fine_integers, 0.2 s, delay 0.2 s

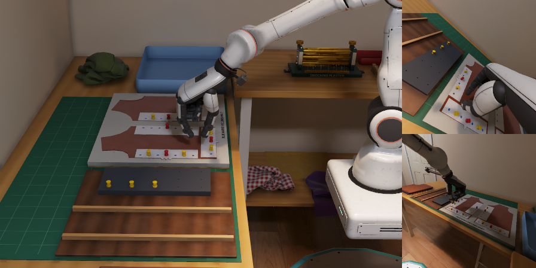R 572 -95 82, -3 -6 -100, 100 0 -3, 6, tips 21 47 177, 22 86 178, 9 62 105, -14 57 94, -30 56 84. Base. Camera 562 1293 785, 0 -89 -46, -100 0 1
57209,-9453,8233,22048,22038,-942,629,2148,4659,17688,2247,8608,17837,918,6227,10510,-1372,5736,9361,-3028,5561,8449,0,0,0

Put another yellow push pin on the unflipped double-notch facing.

61888,-568,8320,21739,21714,-842,620,2116,4641,17715,2242,8602,17836,913,6213,10503,-1374,5737,9370,-2949,5579,8481,18,1,2
